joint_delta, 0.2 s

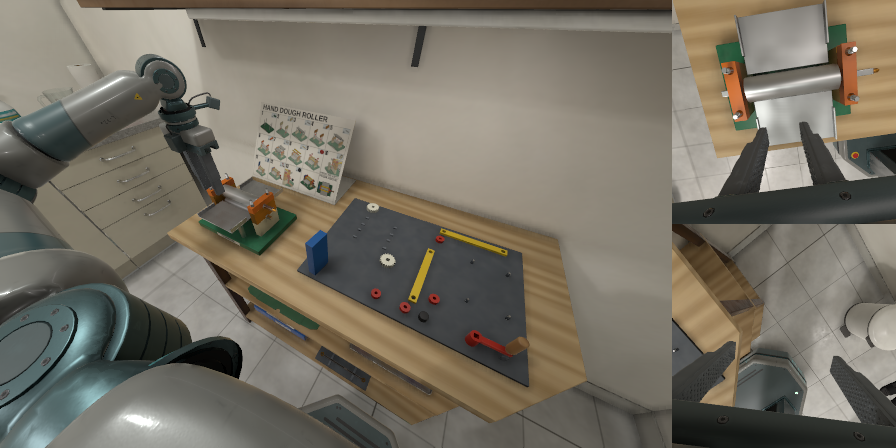R joints 76 80 -53 127 -77 110 -88, 405 -444 185, 0 0 -100, -69 -72 0, 128. L joints 97 91 -79 110 -84 107 19, 411 591 183, 0 0 -100, 0 -100 0, 42. Torso joints 614. Base. Head 29 44. Camera 124 40 543, 63 35 -70, 49 -87 0

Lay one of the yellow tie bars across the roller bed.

R465498532502494501500500 L533446464569530486627500 T504 B500500500 E500500
